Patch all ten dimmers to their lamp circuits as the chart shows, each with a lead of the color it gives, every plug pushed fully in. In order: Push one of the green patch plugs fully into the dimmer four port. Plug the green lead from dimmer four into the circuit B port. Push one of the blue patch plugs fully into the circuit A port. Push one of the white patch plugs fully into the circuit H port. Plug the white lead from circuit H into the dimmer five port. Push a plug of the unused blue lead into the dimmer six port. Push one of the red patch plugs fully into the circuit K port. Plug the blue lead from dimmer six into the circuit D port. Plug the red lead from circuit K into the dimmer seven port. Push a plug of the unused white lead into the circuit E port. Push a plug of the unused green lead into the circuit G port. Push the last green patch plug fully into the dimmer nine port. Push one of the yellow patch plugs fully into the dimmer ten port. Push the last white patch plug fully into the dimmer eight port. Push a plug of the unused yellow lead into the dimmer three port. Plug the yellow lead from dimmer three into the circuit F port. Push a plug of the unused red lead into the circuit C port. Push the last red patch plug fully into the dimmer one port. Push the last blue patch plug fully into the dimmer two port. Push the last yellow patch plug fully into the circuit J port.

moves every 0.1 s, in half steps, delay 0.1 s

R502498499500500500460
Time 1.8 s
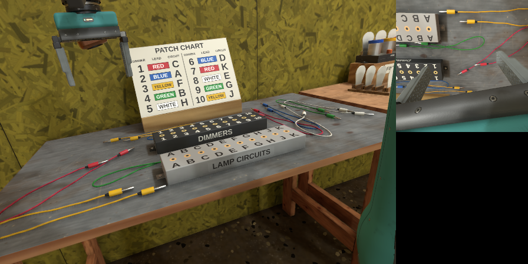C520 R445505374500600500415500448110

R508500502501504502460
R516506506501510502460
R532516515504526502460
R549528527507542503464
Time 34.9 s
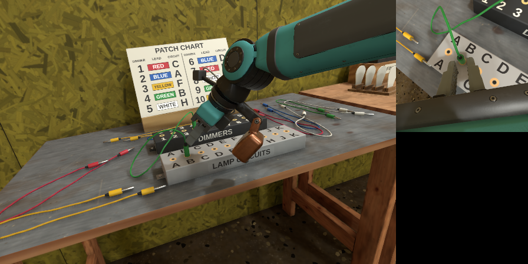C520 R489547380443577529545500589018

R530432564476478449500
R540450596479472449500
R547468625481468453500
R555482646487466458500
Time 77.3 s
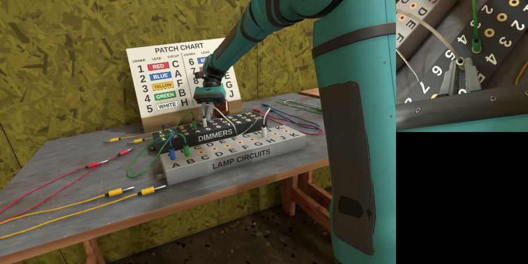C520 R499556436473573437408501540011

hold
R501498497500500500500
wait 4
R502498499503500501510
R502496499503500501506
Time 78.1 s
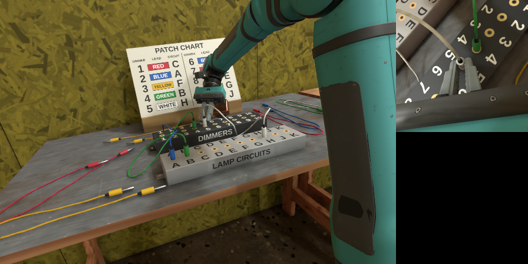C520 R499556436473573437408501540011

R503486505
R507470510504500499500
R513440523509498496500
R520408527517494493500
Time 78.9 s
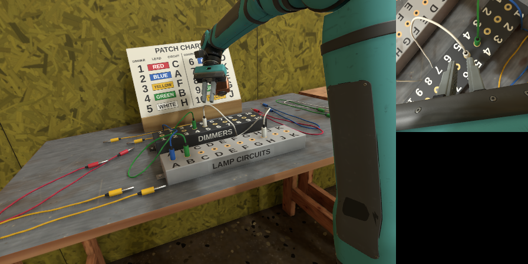C520 R504538442481584449406500534017

R590432556543476486500
R611450570543474489500
R631466581541474490500
R641478589538472492500
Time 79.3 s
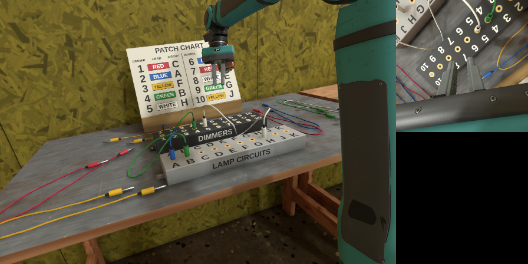C520 R518527451492595469402499522017

R647488592536472493500
R650496593536472496500
R650506593537472497500
R647518592538472496500
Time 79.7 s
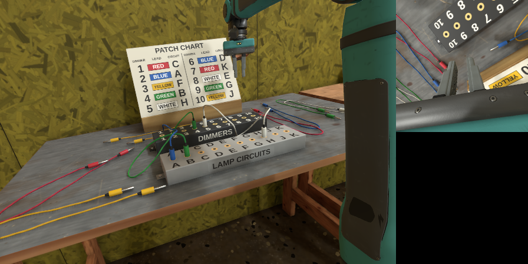C520 R540525466498599487400499507017

R638534586539472498500
R628550581540472500500
R615574573542472501500
R600594564543472503500
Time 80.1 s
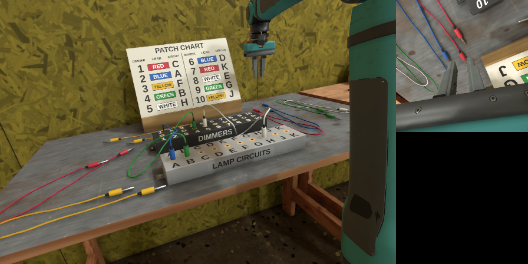C520 R561530479499600508400499492017

R579610551541474504500
R560612537537476505500
R540594524529482505500
R526570514522488505500
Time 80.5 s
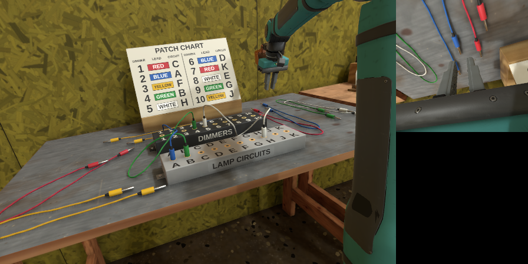C520 R574547488494596527402500478017

R514540507
R506520501
hold
hold
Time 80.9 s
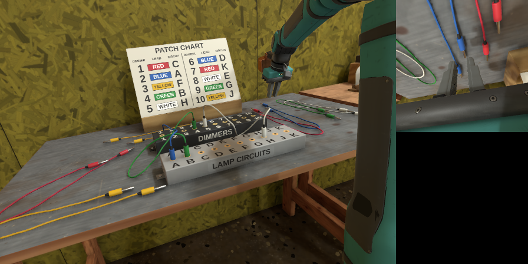C520 R576554489491594534403500474017

hold
hold
R499500498507500503510
R497506499515500504500
R497518502533498510500
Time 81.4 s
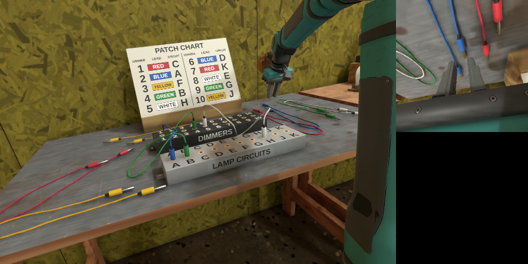C520 R576554490491593535403500474027

R497530502547498512500
R498540504555498514500
R498544504555500514500
R499546503549500513500
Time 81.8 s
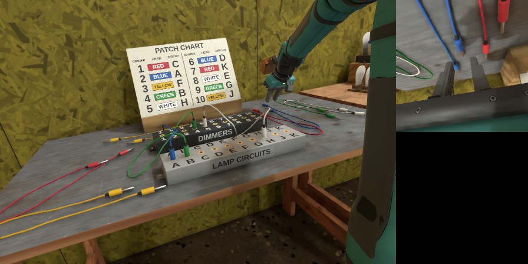C520 R575559490484582555404500473027

R503546501540502510500
R503542498530502506500
R502534496519502504500
R501524497511502502500
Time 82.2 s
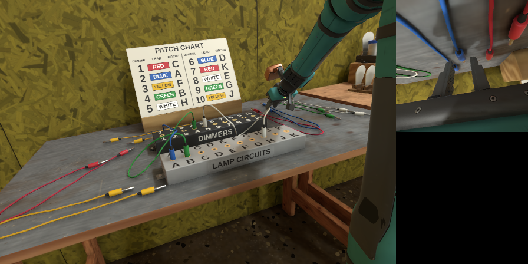C520 R575567491480567572404500473027

hold
hold
hold
hold
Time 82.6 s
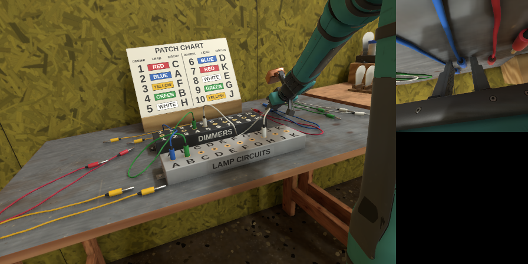C520 R576569491480564574403500474027

R501496497500500500472
hold
hold
hold
R499498498
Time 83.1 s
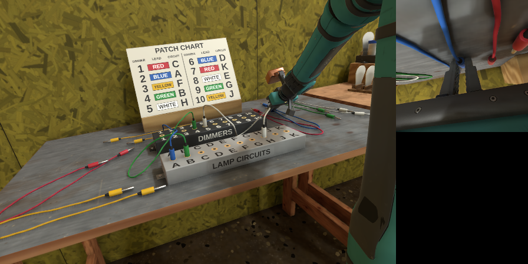C520 R576569491480565574403500474011

hold
hold
R499486498494498499500
R498470497489498498500
R498446494481500496500
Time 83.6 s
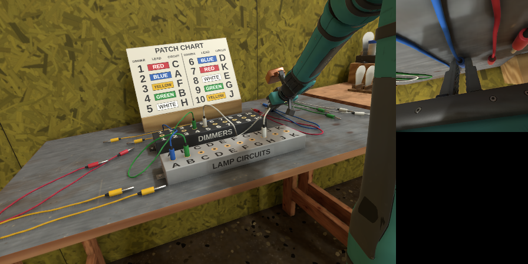C520 R576569491480565573404500474011

R498428489474502493500
R499406484468506492500
R501380476462510489500
R502358463459516489500
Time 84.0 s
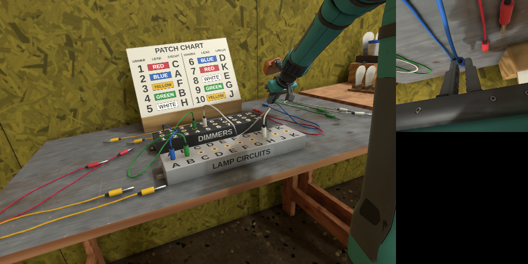C520 R575558490483575563403499474011

R501346451456520488500
R500352438457522490500
R498370420457522493500
R494396401455522494500
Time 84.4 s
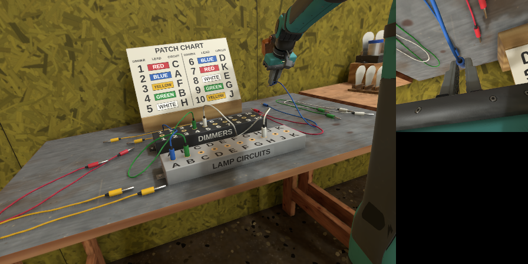C520 R575535483493589546401500484011

R492424378456520495500
R485450361455520496500
R476474351456520498500
R457490351455520501500
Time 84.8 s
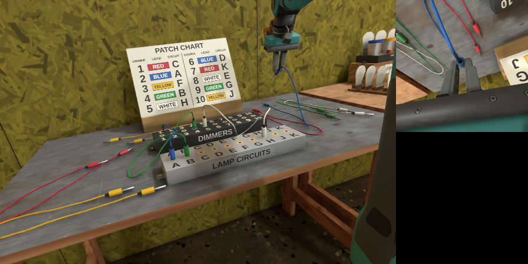C520 R574523465499597525400500495011

R432498358453520502500
R408500372453522502500
R382500386453522505500
R362500404453522505500
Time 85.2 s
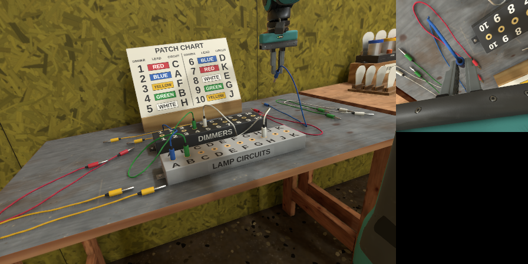C520 R564523443501600501400500507011

R347500421453520509500
R340500440453520509500
R336500462453520512500
R339502489454520514500
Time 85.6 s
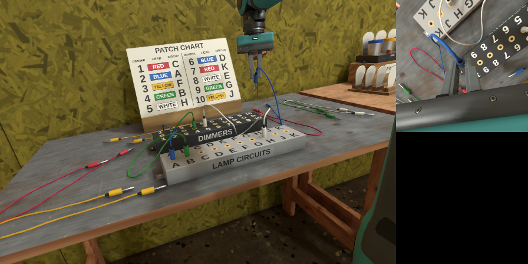C520 R541523432497597477402501519011

R345506519457520514500
R362518538458520513500
R387534543461520514500
R416558536464518514500
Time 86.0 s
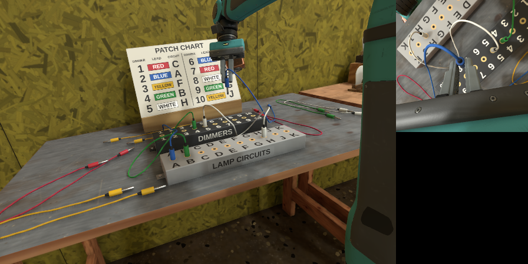C520 R518524434488589457404501529011

R443586523467516515500
R466602513473514513500
R482602505481512510500
R491586501
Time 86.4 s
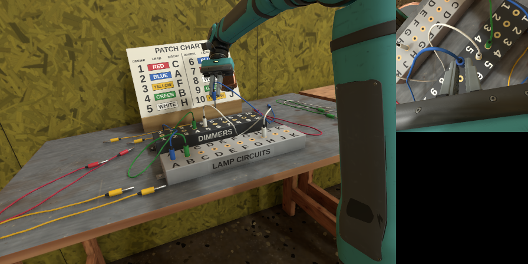C520 R509537438478579443407501537011

R496560498495504503500
R497538499
hold
hold
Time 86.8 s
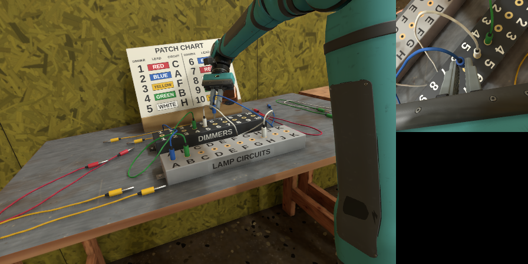C520 R509547438475576441408500540011

hold
R501498497
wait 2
R501500497
R499504498498500501500
R500508500
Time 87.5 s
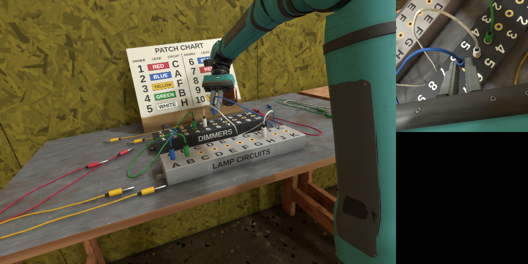C520 R509548439475577441408500540011

R500510500
R502510499
R501510497
R501512497
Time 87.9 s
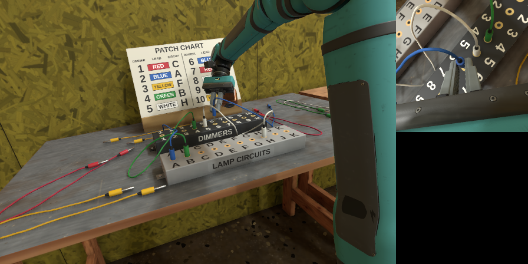C520 R509549439474576440408500540011

R499512498
R499512498
R499512498
R501512497
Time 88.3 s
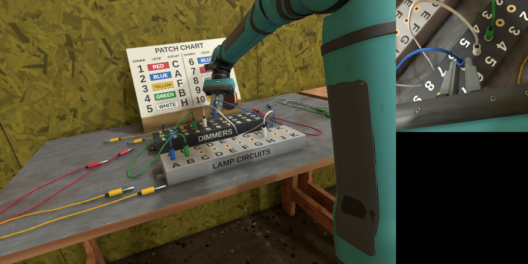C520 R509551439474576440408500540011

R501512497
R501512497
R499514498
R499516498
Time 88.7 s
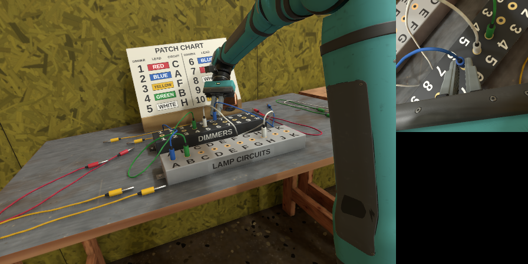C520 R509553439474576440408500540011

R499516498
R501516497
R499520496
R499522496
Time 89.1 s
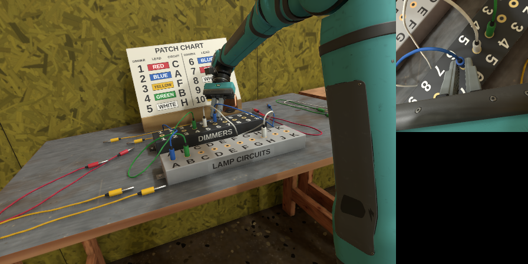C520 R509555439474576440408500540011

R499524496
R499520496
R499520496
R499520496
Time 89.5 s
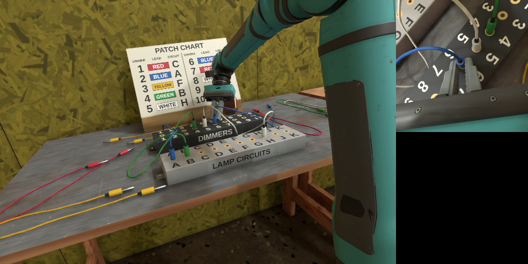C520 R509557439474576440408500540012

hold
hold
R501498497502500499500
hold
hold
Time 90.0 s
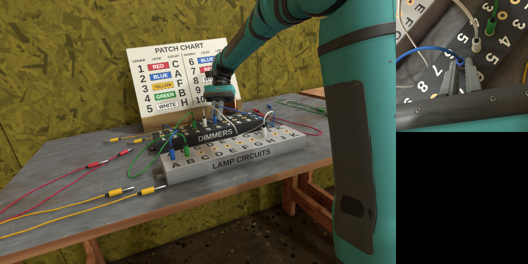C520 R509557439473575439408500540012

hold
hold
hold
R501498497501500497510
R502496499501500497506
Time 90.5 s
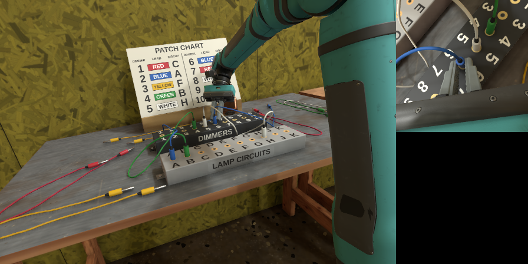C520 R509557439474576440408499540012

R504488502
R507472510502498499500
R510444519508496497500
R516414528516494495500
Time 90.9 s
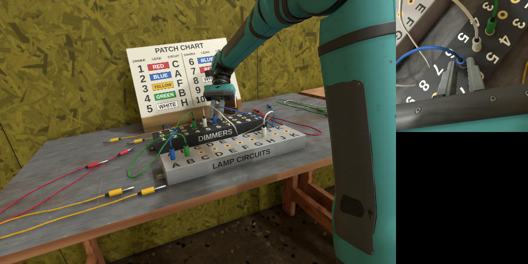C520 R509556439475576440408500540018

R520388530527488490500
R524376529536484486500
R534384533542480484500
R549400542545478485500
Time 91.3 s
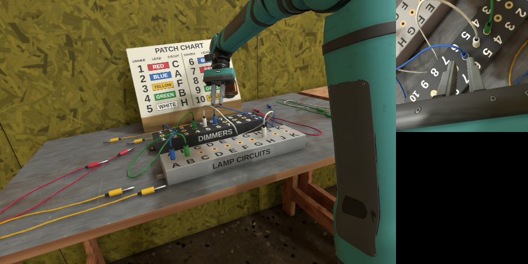C520 R512541444481583448406500535018

R571426561546476486500
R591444579547474488500
R608462594546472489500
R616478603542472491500
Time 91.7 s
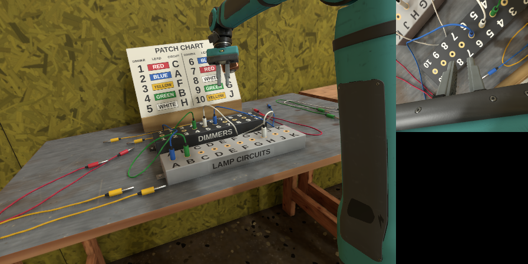C520 R521528453493595469403500523018

R620496605542470494500
R619512604540470495500
R613532598543470496500
R604552592544472497500
